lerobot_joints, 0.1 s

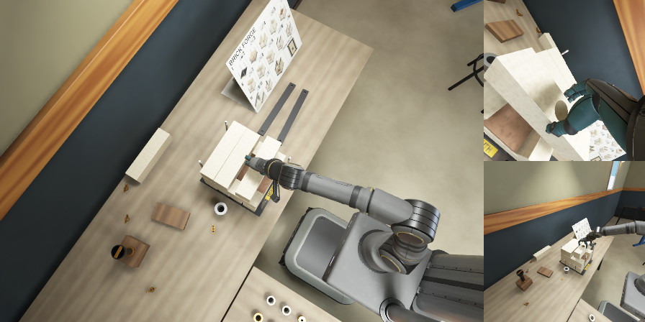R joints 18 17 22 97 -31 32 17, 571 -18 242, 0 -21 -98, 100 3 0, 51, tips 13 7 105, 18 70 105, 3 71 105. Torso joints 581. Base. Camera 489 235 1243, 14 -23 -96, -86 -51 0
{"j1.pos": 18.3, "j2.pos": 17.5, "j3.pos": 22.4, "j4.pos": 97.5, "j5.pos": -31.0, "j6.pos": 31.9, "j7.pos": 16.7, "grip.pos": 63, "thumb_x.pos": 13.1, "thumb_y.pos": 6.7, "thumb_z.pos": 104.8, "index_x.pos": 18.0, "index_y.pos": 70.1, "index_z.pos": 105.3, "middle_x.pos": 3.3, "middle_y.pos": 70.7, "middle_z.pos": 105.3, "t1.pos": 580.6, "forward.pos": 0.0, "left.pos": 0.0, "turn_left.pos": 0.0}

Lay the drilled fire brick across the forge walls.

{"j1.pos": 15.7, "j2.pos": 18.9, "j3.pos": 19.7, "j4.pos": 99.3, "j5.pos": -35.1, "j6.pos": 29.6, "j7.pos": 22.7, "grip.pos": 45, "thumb_x.pos": 14.9, "thumb_y.pos": 38.5, "thumb_z.pos": 98.5, "index_x.pos": 16.7, "index_y.pos": 49.7, "index_z.pos": 102.1, "middle_x.pos": 3.4, "middle_y.pos": 59.2, "middle_z.pos": 103.2, "t1.pos": 580.9, "forward.pos": 0.2, "left.pos": 0.0, "turn_left.pos": 0.0}
